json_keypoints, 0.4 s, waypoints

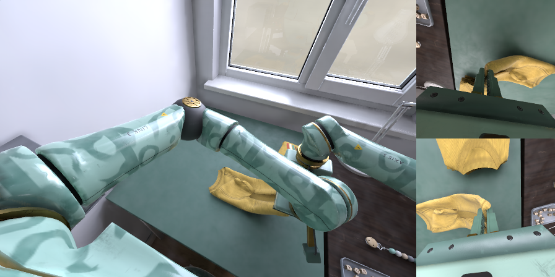R 486 -110 128, -1 -8 -100, -1 -100 8, 7. L 391 -108 129, 31 -7 -95, -2 100 -8, 7. Base. Camera 148 35 598, 61 29 -73, 43 -90 0
{"right": {"points": [487.8, -100.2, 247.1, 486.6, -96.6, 126.4, 486.4, -123.5, 128.6]}, "left": {"points": [353.9, -99.4, 243.1, 391.2, -94.5, 128.3, 391.7, -121.6, 130.5]}, "base": [0.0, 0.0, 0.000]}

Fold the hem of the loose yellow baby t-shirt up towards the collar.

{"right": {"points": [487.8, -98.2, 251.5, 486.3, -94.7, 130.8, 486.1, -121.8, 133.1]}, "left": {"points": [354.1, -98.2, 246.6, 391.2, -93.6, 131.7, 391.8, -120.7, 134.1]}}
